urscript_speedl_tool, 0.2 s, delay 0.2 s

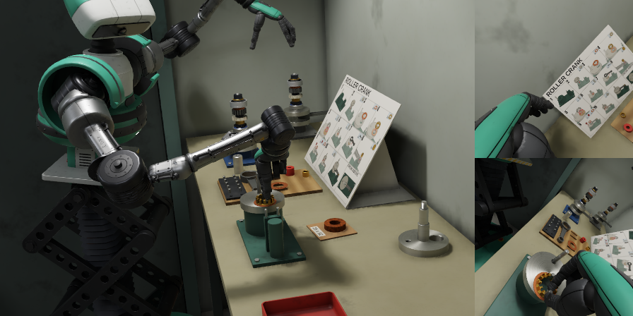R 24 536 1318, -1 100 3, -14 -3 99, 0, tips 15 39 124, 16 56 125, 7 44 63, -10 42 56, -22 42 51. L 82 276 1859, 0 100 -1, -99 0 11, 96, tips 15 12 123, 21 -106 124, 4 -106 125, -13 -107 122, -28 -104 102. Base. Camera 660, -3 32 95, 100 8 0

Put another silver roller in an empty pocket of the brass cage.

speedl(in_tool([0.000, 0.001, 0.025, 0.00, 0.00, 0.00]), a=5) # right
rq_move(255) # right
set_thumb([0.000, 0.000, 0.000]) # right
set_index([0.000, 0.000, 0.000]) # right
set_middle([0.000, 0.000, 0.000]) # right
set_ring([0.000, 0.000, 0.000]) # right
set_little([0.000, 0.000, 0.000]) # right
speedl(in_tool([0.000, 0.000, 0.000, 0.00, 0.00, 0.00]), a=5) # left
rq_move(0) # left
set_thumb([0.000, 0.000, 0.000]) # left
set_index([0.000, 0.000, 0.000]) # left
set_middle([0.000, 0.000, 0.000]) # left
set_ring([0.000, 0.000, 0.000]) # left
set_little([0.000, 0.000, 0.000]) # left
set_base([0.000, 0.000, 0.00])
